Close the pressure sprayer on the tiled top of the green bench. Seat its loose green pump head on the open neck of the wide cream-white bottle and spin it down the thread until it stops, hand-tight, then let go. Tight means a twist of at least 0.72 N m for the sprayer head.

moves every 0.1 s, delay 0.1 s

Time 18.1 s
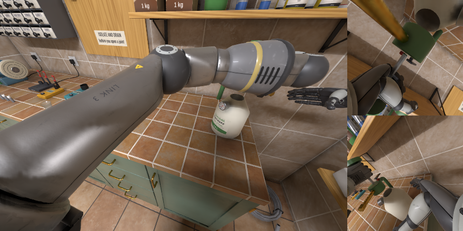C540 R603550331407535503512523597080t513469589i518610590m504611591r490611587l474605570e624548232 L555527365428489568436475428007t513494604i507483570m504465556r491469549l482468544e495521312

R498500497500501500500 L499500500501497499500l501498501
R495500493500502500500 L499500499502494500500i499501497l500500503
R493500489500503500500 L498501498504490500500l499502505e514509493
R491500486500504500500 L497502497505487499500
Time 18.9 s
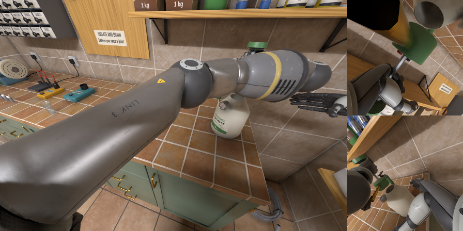C540 R597550322407536512521523595080t513469589i518610590m504611591r490611587l474605570e626546219 L553528363412483545458484411007t513494604i506483568m504465556r491469549l481470548e506525306

R493501490500503500500 L499511500l502498494e504514497
R496500494 L499511500l502497496e500511500
R498499497 L499508500r501499501l501496498
L500506500500500500500l501496502
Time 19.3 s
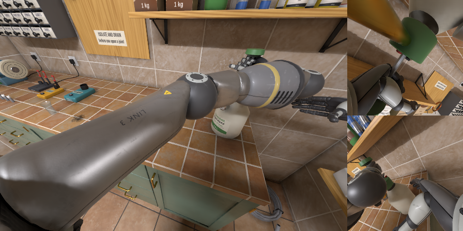C540 R594550319408536515524523594080t513469589i518610590m504611591r490611587l474605570e627544212 L552532363410483541461486409007t513494604i506483568m504465556r491469549l483469542e509531303

Ll500497504
Lr499500500l500500505
Ll499501506
Ll498502505
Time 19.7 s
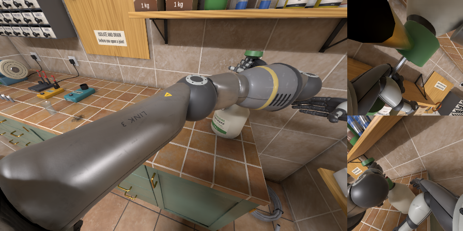C540 R594550319408536515524523594080t513469589i518610590m504611591r490611587l474605570e627544212 L552534363410483541462486409007t513494604i506483568m504465556r492468550l483466546e509532303

Ll499503502
Ll499505499
L500498499502498499500l500503496
L500497498504495498500l501500494
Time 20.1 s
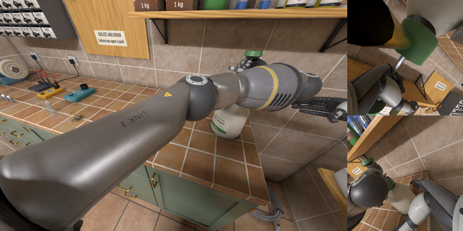C540 R594550319408536515524523594080t513469589i518610590m504611591r490611587l474605570e627544212 L552534363410483540462486409007t513494604i506483568m504465556r491468550l481471549e509532303

L500497497506494498500l502498493
L499498497505495499500r500500499l502497496e508509492
L498499498l501496499
L498501499501499499500l501496503
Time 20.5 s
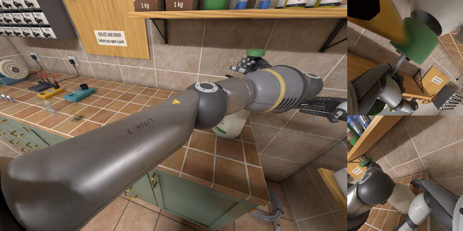C540 R594550319408536515524523594080t513469589i518610590m504611591r490611587l474605570e627544212 L552533361407482532469493405007t513494604i506483568m504465556r492468549l483469542e513534299

L498501499
L499503499l500500505
Ll499501506
Ll498502506
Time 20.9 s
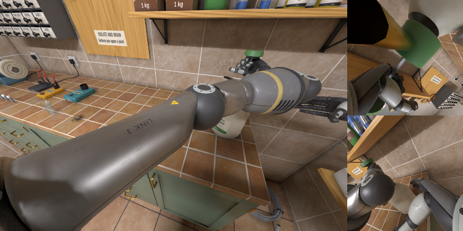C540 R594550318408536515524523594080t513469589i518610590m504611591r490611587l474605570e627544212 L551533361407482532469494405007t513494604i506483568m504465556r492468549l483466546e512535300

Ll499503504
R500500499 Ll499504500
Ll500503496
Ll501499494
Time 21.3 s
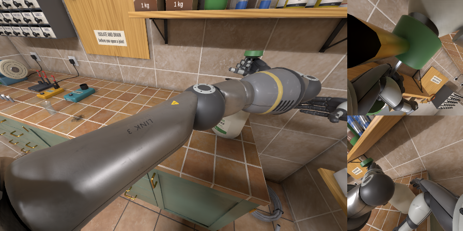C540 R594550318408536515524523594080t513469589i518610590m504611591r490611587l474605570e627544212 L551533361407482532469494405007t513494604i506483568m504465556r492468549l481470550e512535300

Lr500500501l502498493
L500498500502500500500l502497494
L500496501504500499500l502497497
L500496501504500499500l501497501
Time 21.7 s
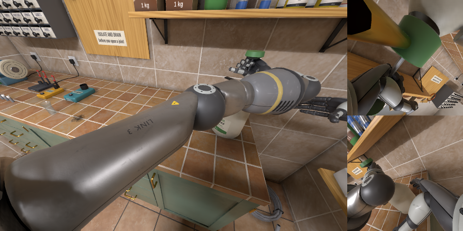C540 R594550318408536515524523594080t513469589i518610590m504611591r490611587l474605570e627544212 L552533361407482531469496405007t513494604i506483568m504465556r492469549l483468542e512535299

L500498500l501498504
L500501499501500500500l500500505
L500503499501500500500l499501506
Lr500500499l498501506
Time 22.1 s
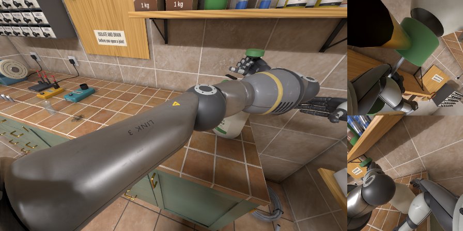C540 R594550318408536515524523594080t513469589i518610590m504611591r490611587l474605570e627544212 L552533361407481531469499405007t513494604i506483568m504465556r492468550l483467545e513535299

L500501500l498502505
Ll499503502
Ll500503496
Ll501500494
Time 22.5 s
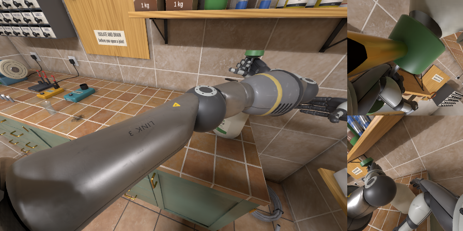C540 R594550318408536515524523594080t513469589i518610590m504611591r490611587l474605570e627544212 L552533361407481531469500405007t513494604i506483568m504465556r492468549l481470550e513536299

Ll502498493
L499498500502500499500l502498494
L499497501504500498500l502497496
L499497501504500499500l501496500
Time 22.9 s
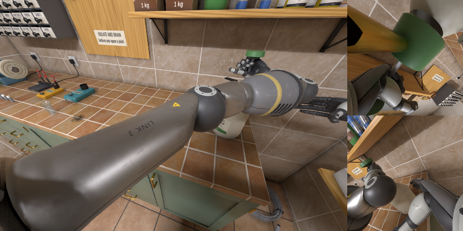C540 R594550318408536515524523594080t513469589i518610590m504611591r490611587l474605570e627544212 L551533361407481530469502405007t513494604i506483568m504465556r492469549l483469542e513536299

Ll500497503
Ll500499504
Ll499501506
Ll498501506
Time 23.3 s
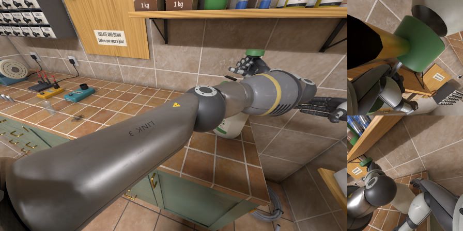C540 R594550318408536515524523594080t513469589i518610590m504611591r490611587l474605570e627544212 L551533361407480530469504405007t513494604i506483568m504465556r492468550l483466545e513536299

Ll498502505
Ll499503503
Ll500504498
Ll502501495
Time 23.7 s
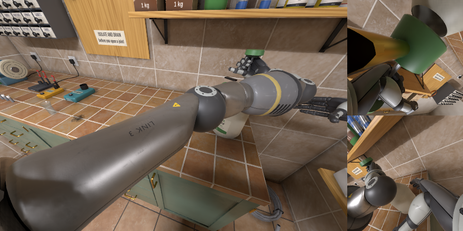C540 R594550318408536515524523594080t513469589i518610590m504611591r490611587l474605570e627544212 L551533361407480530469504405007t513494604i506483568m504465556r492468549l481469550e513536299

Ll502499493
L500500501499501499500l502498493
L500500502498501500500l502497496
L500500502497502501500l501496499e498503502
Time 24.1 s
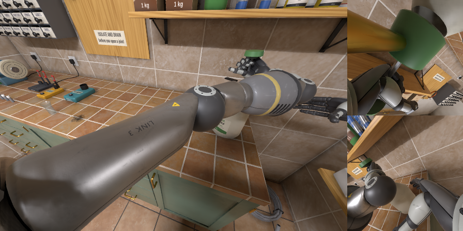C540 R594550318408536515524523594080t513469589i518610590m504611591r490611587l474605570e627544212 L551533362407481531468503405007t513494604i506483568m504465556r492469549l483469542e512536299

L501500503496502501500l500496503
L500501504495503501500l499499504
L500502505495503501500l499501506
L500502505495503501500l498501506
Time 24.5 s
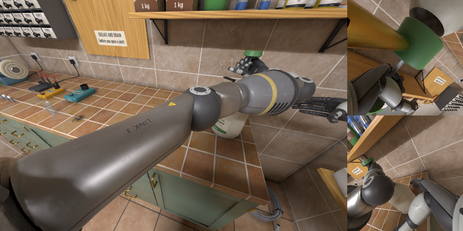C540 R594551319408536515524523594080t513469589i518610590m504611591r490611587l474605570e627544212 L552534364408481535465496406007t513494604i506483568m504465556r492468550l483466545e511537301

L501501503496502501500l498502505
L501499502497502501500l499503502
Ll500504498
L499500501l502502496
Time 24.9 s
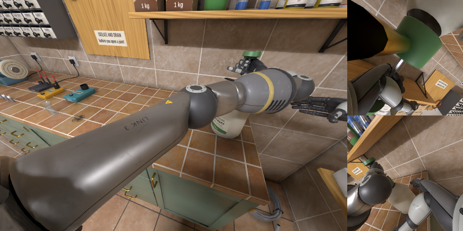C540 R594551319408536515524523594080t513469589i518610590m504611591r490611587l474605570e627544212 L552534365410481539462491408007t513494604i506483568m504465556r492468549l481469550e510537302

Ll502499494
L500500500l502498493
Ll502497495
L500499500l501496498
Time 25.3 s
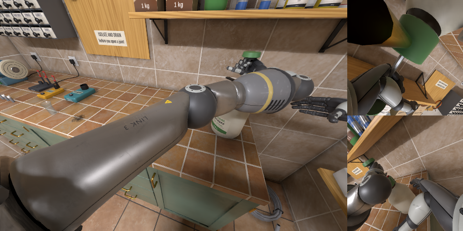C540 R594551319408536515524523594080t513469589i518610590m504611591r490611587l474605570e627544212 L552534365410481539462491408007t513494604i506483568m504465556r492469549l483469543e509537302

Ll500496502
Ll499499504
L500501500l499501506
L500502501l498502506
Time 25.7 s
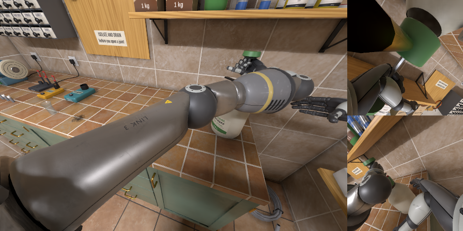C540 R594551319408536515524523594080t513469589i518610590m504611591r490611587l474605570e627544212 L552534365410481539462491408007t513494604i506483568m504465556r492468549l483466544e510537302

L500503500l498502506
L500502498l499502504
L500502496l501503500
L500501495l502501495
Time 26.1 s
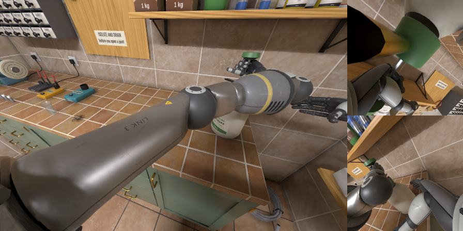C540 R594551319408536515524523594080t513469589i518610590m504611591r490611587l474605570e627544212 L552535365410481539462491408007t513494604i506483568m504465556r492468549l481469551e510537302

L501501495l502499493
L501500495l502498493
L501500496l502497495
Ll501497498
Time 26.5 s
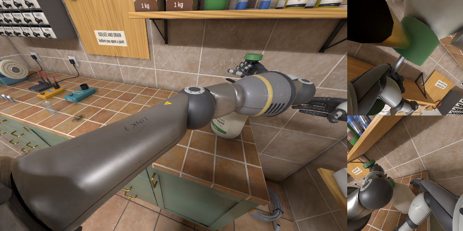C540 R594551319408536515524523594080t513469589i518610590m504611591r490611587l474605570e627544212 L552536363410481539462491408007t513494604i506483568m504465556r492469549l483469543e509538303

Ll500497501
Ll499499504
Ll498501505
Ll498501506
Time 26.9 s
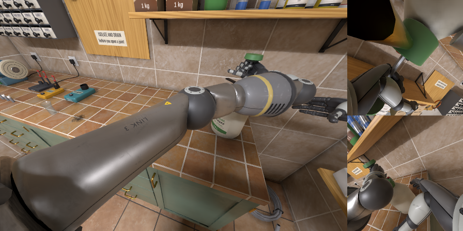C540 R594551319408536515524523594080t513469589i518610590m504611591r490611587l474605570e627544212 L552536363410481539462491408007t513494604i506483568m504465556r492468549l483467544e509538303

L500498500l498501506
L500497500l499502504
L500496500l501503500
L500496501500500500500l503501496
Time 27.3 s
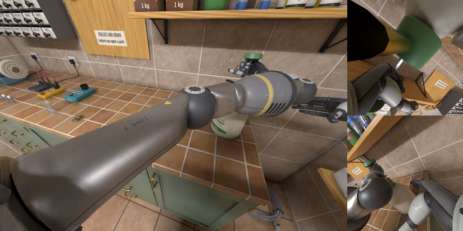C540 R594551319408536515524523594080t513469589i518610590m504611591r490611587l474605570e627544212 L553535363410481539462491408007t513494604i506483568m504465556r492468549l481469551e509538303

L500496503500500501500l502499493
L500498504l502498493
L499498504501500502500l502497494
L499498504l501497497
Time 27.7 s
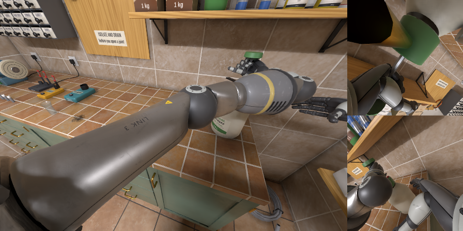C540 R594551319408536515524523594080t513469589i518610590m504611591r490611587l474605570e627544212 L553534364410480539462490408007t513494604i506483568m504465556r492468549l483468543e510537302

L499498504501500501500l500498501
Ll498500504
Ll498501506
Ll498501506
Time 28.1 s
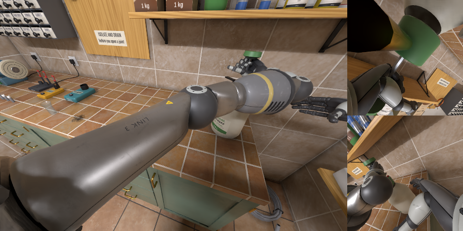C540 R594551319408536515524523594080t513469589i518610590m504611591r490611587l474605570e627544212 L552533365411477539462491408007t513494604i506483568m504465556r492468549l482467544e510537302

Ll498501506
L500500501l500502504
Ll502502500
Ll503501495
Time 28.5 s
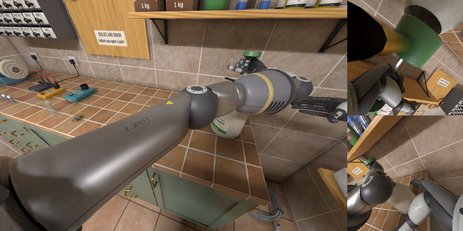C540 R594551319408536515524523594080t513469589i518610590m504611591r490611587l474605570e627544212 L552534366411477539462491408007t513494604i506483568m504465556r492468549l481469551e510537302

Ll502499493
L500500500500500500500l502498493
L501500500l502497495
L501500501l500497498
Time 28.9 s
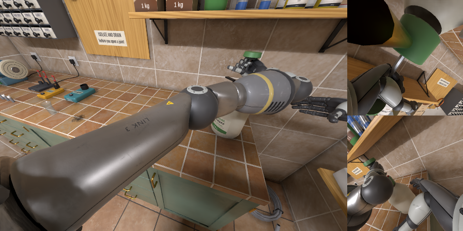C540 R594551319408536515524523594080t513469589i518610590m504611591r490611587l474605570e627544212 L552534366411477539462491408007t513494604i506483568m504465556r492468549l483468543e510537302

L502500501l499498502
L502501501l498500504
L502501501l498501506
L501501502l498501506
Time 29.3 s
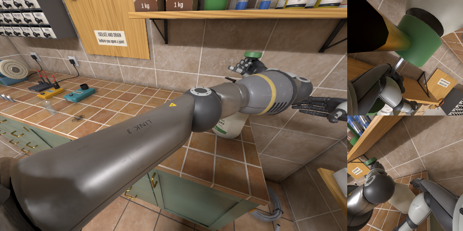C540 R594551319408536515524523594080t513469589i518610590m504611591r490611587l474605570e627544212 L553534366411477539462491408007t513494604i506483568m504465556r492468549l482467545e512537300

Ll499501506
Ll500502503
Ll502502499
Ll503501495
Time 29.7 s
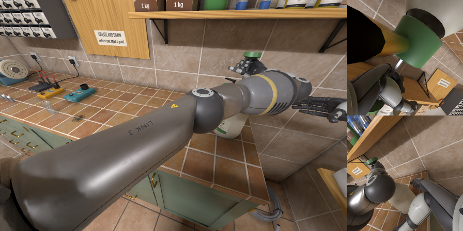C540 R594551319408536515524523594080t513469589i518610590m504611591r490611587l474605570e627544212 L554534367411477539462491408007t513494604i506483568m504465556r492468549l481469550e512537299

Ll502498493
Ll502498493
L500501500l502497495
Ll500498498
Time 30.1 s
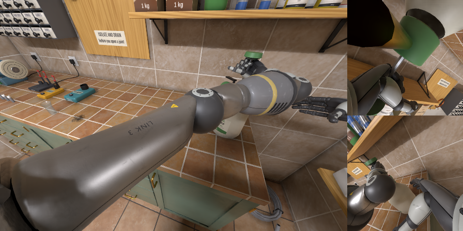C540 R594551319408536515524523594080t513469589i518610590m504611591r490611587l474605570e627544212 L554534367411477539462491408007t513494604i506483568m504465556r492468549l483468543e512537300

L500502500l499498502
L500503500l498500504
L500504500l498501506
L500503499l498501506
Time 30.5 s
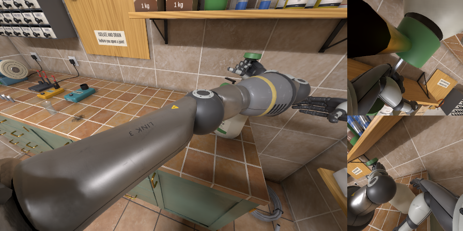C540 R594551319408536515524523594080t513469589i518610590m504611591r490611587l474605570e627544212 L554536367411477539462491408007t513494604i506483568m504465556r492468549l482467545e513538299

L500502498l499501506
L499501497l501502502
L498500495l503502497
L497499494l502500495
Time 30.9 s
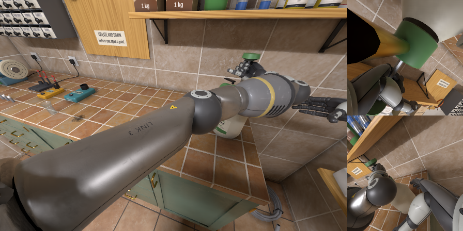C540 R594551319408536515524523594080t513469589i518610590m504611591r490611587l474605570e627544212 L553536366411477539462491408007t513494604i506483568m504465556r492468549l481469551e512538300

L498500494l501499495
L498500494
L498499494l500498498
L497499494
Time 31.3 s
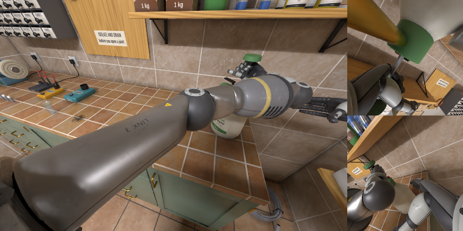C540 R594551319408536515524523594080t513469589i518610590m504611591r490611587l474605570e627544212 L552536363411477539462491408007t513494604i506483568m504465556r492468549l482469545e509539303

L498500495l500498500
L498500496
Ll501499502
L499500499l501500502
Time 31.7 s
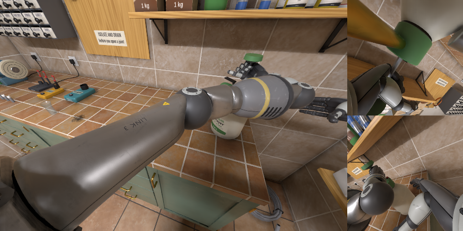C540 R594551319408536515524523594080t513469589i518610590m504611591r490611587l474605570e627544212 L552536361410478538463491408007t513494604i506483568m504465556r492468549l482467545e508539304

Ll501501502
Ll500502502
Lt501495500i507492517m500500518r500502516l501502522
Lt501498500i513460536m500475546r498481546l498486539
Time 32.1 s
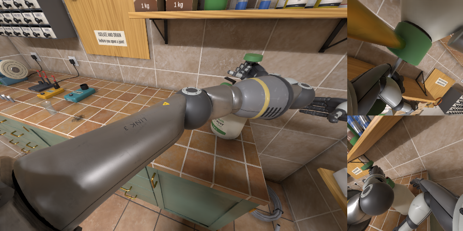C540 R594551319408536515524523594080t513469589i518610590m504611591r490611587l474605570e627544212 L552536361410478538463491408007t513494604i507483569m504465556r492469550l483469548e508539304

Lt501503500i511451533m500465544r497460549l495464541
Lt501508500i504452517m499462526r497453532l492454522
Lt500511500i499474504m499474507r499466509l495463503
Lt500511500i498480500m500483502r500481501l500482497
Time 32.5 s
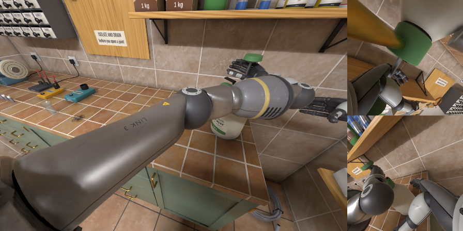C540 R594551319408536515524523594080t513469589i518610590m504611591r490611587l474605570e627544212 L552536361410477538463491408053t514497605i519431605m503431604r489430602l476432593e508539304

Lt499511499i499484499m500487500r501488500l501489496
Lt499508498i499488498m500488500r500489500l501491495
hold
hold
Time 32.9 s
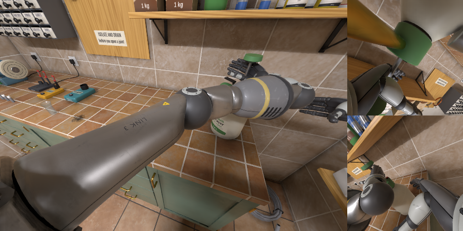C540 R594551319408536515524523594080t513469589i518610590m504611591r490611587l474605570e627544212 L552536361410477538463491408081t513509604i518412605m503413605r489412603l477416588e508539304

Li500499500
Ll499497498
hold
hold
